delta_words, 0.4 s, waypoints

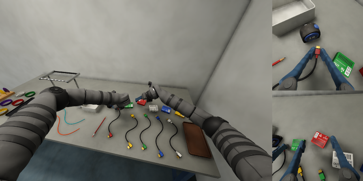R 57 575 626, -27 78 56, 96 14 26, 98. L -160 622 582, -31 81 50, 85 0 53, 18. Camera 641, 0 61 80, 100 0 0

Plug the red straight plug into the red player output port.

R left 14 up 2 near 7 tipnear 14 cw 27 tipright 5 L down 2 tipaway 0 close 18
